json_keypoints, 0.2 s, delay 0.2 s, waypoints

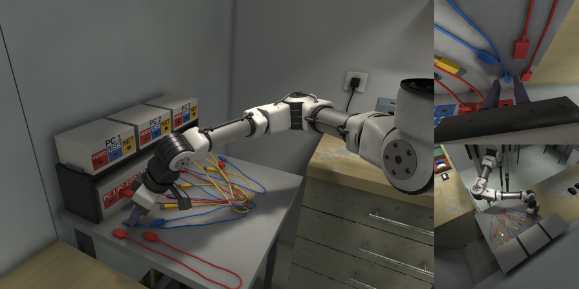R 760 183 30, 44 22 -87, -45 89 0, 28. Base. Camera 250 507 502, 56 -71 -43, -77 -63 3
{"arm": {"points": [706.6, 156.5, 134.8, 770.4, 161.3, 30.5, 749.0, 203.9, 30.2]}, "base": [0.0, 0.0, 0.000]}

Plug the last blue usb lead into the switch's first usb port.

{"arm": {"points": [713.4, 160.1, 120.3, 771.2, 177.4, 16.1, 762.2, 195.3, 16.0]}, "base": [-0.6, -0.3, 0.000]}
